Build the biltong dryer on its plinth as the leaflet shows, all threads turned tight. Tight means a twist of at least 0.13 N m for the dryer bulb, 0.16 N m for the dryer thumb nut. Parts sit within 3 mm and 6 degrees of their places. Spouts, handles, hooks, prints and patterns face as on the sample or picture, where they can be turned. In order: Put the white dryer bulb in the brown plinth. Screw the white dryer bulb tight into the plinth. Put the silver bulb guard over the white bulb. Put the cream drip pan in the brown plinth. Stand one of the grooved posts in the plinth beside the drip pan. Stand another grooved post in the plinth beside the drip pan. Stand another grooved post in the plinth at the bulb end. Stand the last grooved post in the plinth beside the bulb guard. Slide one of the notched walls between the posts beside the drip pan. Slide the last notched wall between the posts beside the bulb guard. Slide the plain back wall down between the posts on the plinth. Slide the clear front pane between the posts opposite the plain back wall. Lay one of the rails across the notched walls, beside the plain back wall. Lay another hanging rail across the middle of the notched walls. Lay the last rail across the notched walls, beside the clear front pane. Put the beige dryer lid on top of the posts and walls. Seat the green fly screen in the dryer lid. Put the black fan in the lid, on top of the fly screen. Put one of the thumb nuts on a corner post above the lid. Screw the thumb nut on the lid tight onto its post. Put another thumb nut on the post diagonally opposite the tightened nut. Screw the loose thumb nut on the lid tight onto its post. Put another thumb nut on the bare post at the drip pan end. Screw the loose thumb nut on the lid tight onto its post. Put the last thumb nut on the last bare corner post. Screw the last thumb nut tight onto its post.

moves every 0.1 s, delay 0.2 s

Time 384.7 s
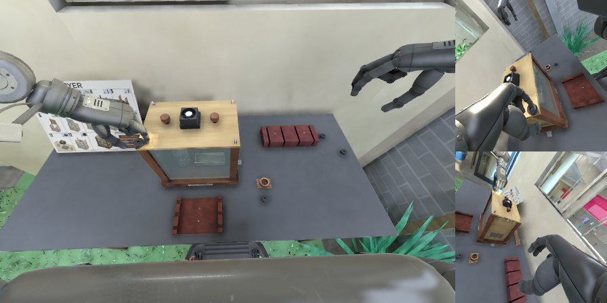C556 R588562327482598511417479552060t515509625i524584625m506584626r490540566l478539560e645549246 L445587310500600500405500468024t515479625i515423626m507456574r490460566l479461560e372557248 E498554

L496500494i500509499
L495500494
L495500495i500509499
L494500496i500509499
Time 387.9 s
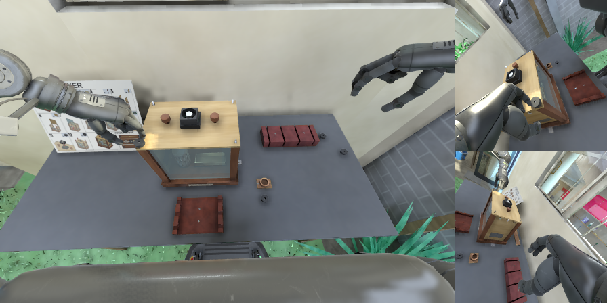C556 R588562327483598511417479552060t515509625i524584625m506584626r490540566l478539560e645549246 L442587313500600500405500468024t515478625i514423625m507456574r490460566l479461560e373558249 E498554

L505500494i502503500
L504500494i502505500
L503500494
L501500493i501507500
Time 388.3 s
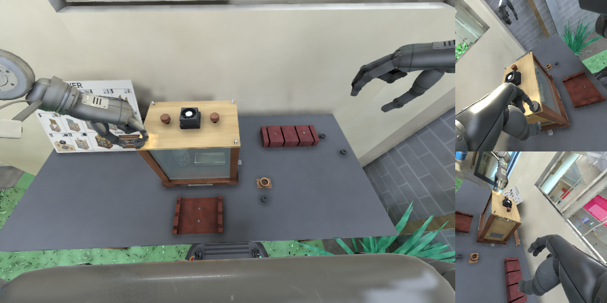C556 R588562327482598511417479552060t515509625i524584625m506584626r490540566l478539560e645549246 L444587311500600500405500468024t515479625i514422625m507456574r490460566l479461560e373558249 E498554

L500499493i501507500
L499499493i501508500
L497500493i501509499
L496500494i501509499
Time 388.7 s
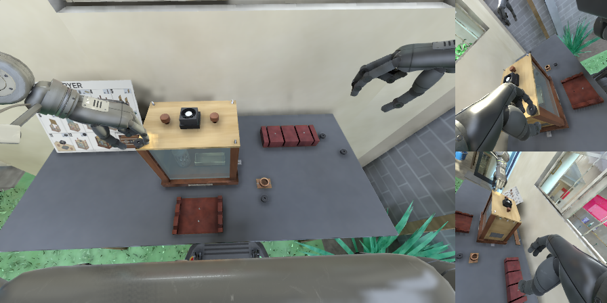C556 R588562327482598511417479552060t515509625i524584625m506584626r490540566l478539560e645549246 L445587309500600500405500468024t515479625i515423626m507456574r490460566l479461560e372557248 E498554

L496500494i500510498
L494500495i500510498
L493500497i500509498
L493499498
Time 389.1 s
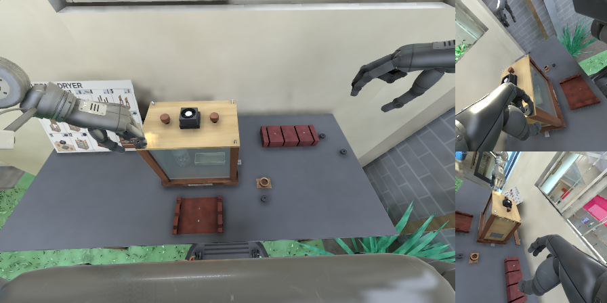C556 R588562327482598511417479552060t515509625i524584625m506584626r490540566l478539560e644549246 L445587306500600500405500469022t515479625i516426626m507456574r490460566l479461560e371556245 E498554

L493499498
L492500499
L493500501i499501500
L494500502i499495501
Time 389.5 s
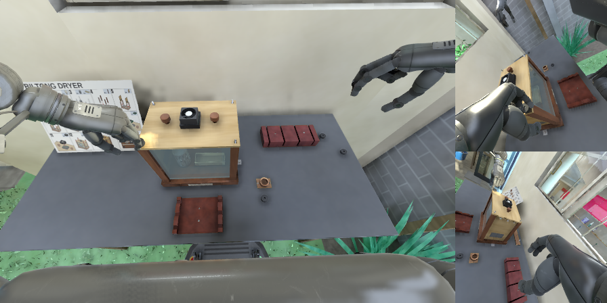C556 R588562327482598511417479552060t515509625i524584625m506584626r490540566l478539560e645549246 L443587305500600500405500469019t515479625i516433624m507456574r490460566l479461560e371555242 E498554

L494500502i499494501
L494499502
L495499503i499496501
L496500505
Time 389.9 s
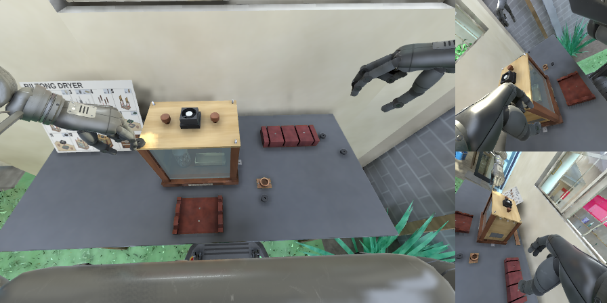C556 R588562327482598511417479552060t515509625i524584625m506584626r490540566l478539560e645549246 L440587305500600500405500469020t515478625i515431625m507456574r490460566l479461560e371555240 E498554

L496500506i499497501
L497500506i499496500
L498500506
L500500506
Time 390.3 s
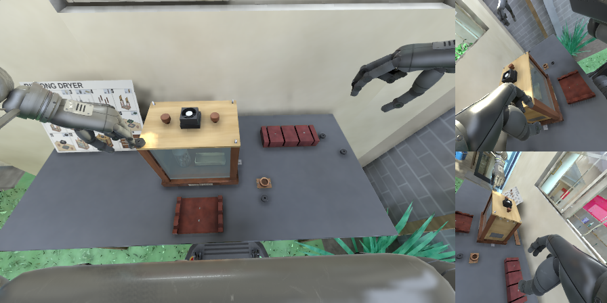C556 R588562327483598511417479552060t515509625i524584625m506584626r490540566l478539560e645549246 L438587307500600500405500469021t515478625i515429626m507456574r490460566l479461560e371555241 E498554

L501500507
L501500507i499495501
L501500507i499494501
L503500507i499493501
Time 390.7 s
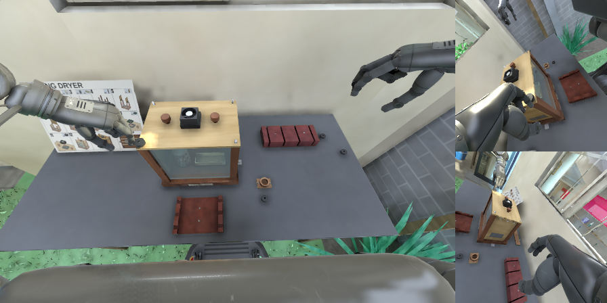C556 R588562327483598511417479552060t515509625i524584625m506584626r490540566l478539560e645549246 L437587309500600500405500469020t515478625i515431625m507456574r490460566l479461560e371556243 E498554

L505501506i499493500
L506501504e501499506
L506500503i499493500
L505500502i499491501
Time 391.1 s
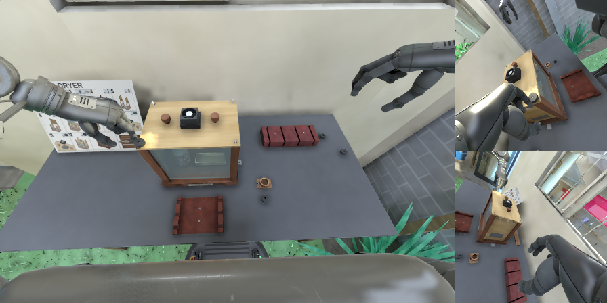C556 R588562327483598511417479552060t515509625i524584625m506584626r490540566l478539560e645549246 L438586311500600500405500468020t515478625i515430625m507456574r490460566l479461560e372557245 E498554

Li500490501
hold
Li500490501
Li500490501
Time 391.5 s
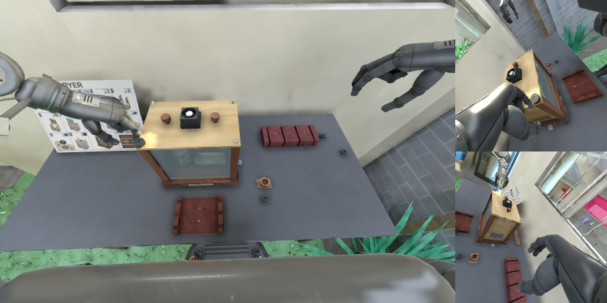C556 R588562327483598511417479552060t515509625i524584625m506584626r490540566l478539560e645549246 L439586312500600500405500468020t515478625i515430625m507456574r490460566l479461560e372556247 E498554

hold
L499500501i499490501
L495500503i499489501
L501500505
